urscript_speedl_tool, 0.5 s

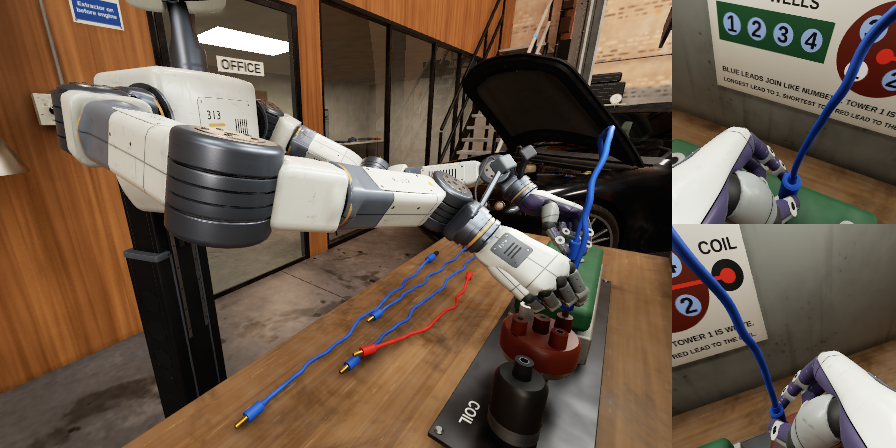R 324 240 398, 69 71 16, 24 -2 -97, 4, tips 15 33 124, 16 58 125, 7 46 62, -10 43 55, -22 42 51. L 457 241 571, -7 72 -69, -99 0 11, 5, tips 14 -33 124, 15 -61 125, 7 -45 63, -10 -43 56, -22 -42 51. Base. Camera 1202, -1 30 95, 100 3 0

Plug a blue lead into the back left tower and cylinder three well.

speedl(in_tool([0.000, 0.000, 0.000, 0.00, 0.00, 0.00]), a=5) # right
rq_move(255) # right
set_thumb([0.000, 0.000, 0.000]) # right
set_index([0.000, 0.000, 0.000]) # right
set_middle([0.000, 0.000, 0.000]) # right
set_ring([0.000, 0.000, 0.000]) # right
set_little([0.000, 0.000, 0.000]) # right
speedl(in_tool([-0.005, -0.001, 0.005, 0.00, 0.00, 0.00]), a=5) # left
rq_move(255) # left
set_thumb([0.000, 0.000, 0.000]) # left
set_index([0.000, 0.000, 0.000]) # left
set_middle([0.000, 0.000, 0.000]) # left
set_ring([0.000, 0.000, 0.000]) # left
set_little([0.000, 0.000, 0.000]) # left
set_base([0.000, 0.000, 0.000])
